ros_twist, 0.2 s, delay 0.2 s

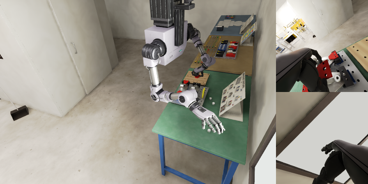R 535 -313 405, 51 -19 -84, 85 -7 53, 96, tips 15 -12 123, 26 105 124, 5 106 125, -16 106 122, -40 102 103. L 62 421 191, 0 0 -100, 90 43 0, 29, tips 14 -17 110, 24 -77 111, 5 -45 62, -12 -43 55, -28 -40 51. Base. Camera 729 -954 1152, -62 51 -60, 70 70 -13

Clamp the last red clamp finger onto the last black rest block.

right_twist: {linear: {x: 0.000, y: 0.000, z: 0.000}, angular: {x: 0.00, y: 0.00, z: 0.00}}
right_gripper: {position: 0.096}
right_thumb: {thumb_x: 0.000, thumb_y: 0.000, thumb_z: 0.000}
right_index: {index_x: 0.000, index_y: 0.000, index_z: 0.000}
right_middle: {middle_x: 0.000, middle_y: 0.000, middle_z: 0.000}
right_ring: {ring_x: 0.000, ring_y: 0.000, ring_z: 0.000}
right_little: {little_x: 0.000, little_y: 0.000, little_z: 0.000}
left_twist: {linear: {x: -0.032, y: 0.063, z: -0.016}, angular: {x: 0.00, y: 0.00, z: -0.02}}
left_gripper: {position: 0.014}
left_thumb: {thumb_x: 0.000, thumb_y: 0.000, thumb_z: 0.000}
left_index: {index_x: 0.000, index_y: 0.000, index_z: 0.000}
left_middle: {middle_x: 0.000, middle_y: 0.000, middle_z: 0.000}
left_ring: {ring_x: 0.000, ring_y: 0.000, ring_z: 0.000}
left_little: {little_x: 0.000, little_y: 0.000, little_z: 0.000}
cmd_vel: {linear: {x: 0.000, y: 0.000}, angular: {z: 0.00}}
